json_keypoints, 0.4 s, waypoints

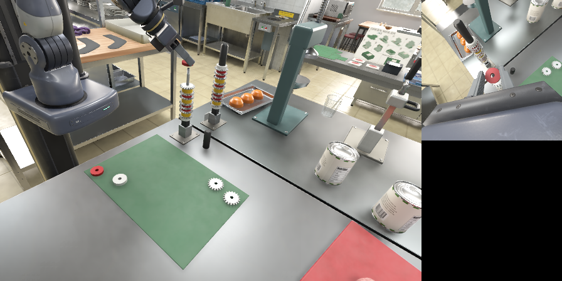R 491 156 286, 43 55 -71, 79 -61 0, 34. Base. Camera 859 -420 512, -32 73 -61, 87 48 11
{"arm": {"points": [439.9, 89.7, 371.7, 470.2, 172.6, 286.1, 512.7, 139.9, 286.3]}, "base": [0.0, 0.0, 0.000]}

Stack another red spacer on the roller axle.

{"arm": {"points": [441.7, 93.5, 358.2, 473.8, 175.5, 272.9, 513.2, 145.1, 273.1]}, "base": [-0.1, 0.0, 0.000]}
